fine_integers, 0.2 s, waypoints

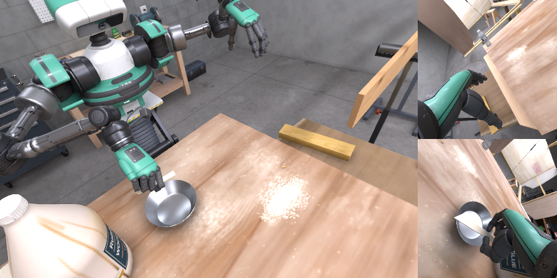R 531 -171 406, 3 -21 -98, 98 20 -1, 5, tips 18 32 107, 18 59 108, 6 45 65, -10 41 58, -22 42 52. L 461 294 607, 0 0 -100, -100 0 0, 96, tips 15 12 123, 21 -106 124, 4 -106 125, -13 -107 122, -28 -104 102. Camera 943 -227 872, -62 42 -66, 65 74 -15
53111,-17071,40635,18832,23077,-2123,475,1808,3223,10686,1847,5894,10814,612,4503,6482,-1040,4122,5762,-2157,4153,5191,46142,29388,60654,-22207,22219,-2,9600,1508,1201,12308,2108,-10566,12424,401,-10618,12530,-1251,-10692,12153,-2810,-10438,10221

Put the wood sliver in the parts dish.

56932,-18023,39312,18941,22581,-2404,0,1822,3570,10460,1927,5386,10578,614,4425,6549,-970,4074,5821,-2074,4070,5238,46159,29410,60641,-22220,22226,-3,9600,1508,1201,12308,2108,-10566,12424,401,-10618,12530,-1251,-10692,12153,-2810,-10438,10221
